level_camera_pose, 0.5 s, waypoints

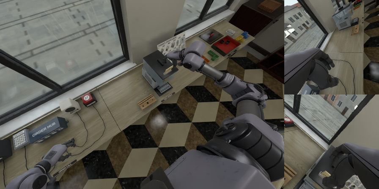R 193 551 464, 0 100 0, -65 0 76, 60, tips 15 9 124, 24 84 125, 5 84 125, -11 40 66, -27 38 59. L -452 694 -90, -1 100 0, -18 0 -98, 32, tips 15 -23 125, 23 -70 125, 5 -70 125, -11 -40 66, -27 -38 60. Base. Camera 997, 0 92 39, 100 0 0
R548638366500600500435500576060t500500500i500500500m500500500r500500500l500500500 L387673227499600500482500402032t500500500i500500500m500500500r500500500l500500500 B500500500

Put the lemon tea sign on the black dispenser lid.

done
